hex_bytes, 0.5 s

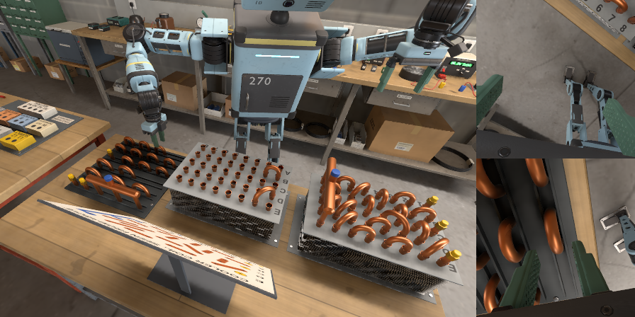R -330 626 782, 0 100 0, 34 0 94, 36. L 508 265 637, 0 100 0, -100 0 -4, 110. Base. Camera 705, 3 67 74, 100 -5 0

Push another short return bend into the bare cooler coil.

8408009E4800800800AB2800800800800800800000800800800
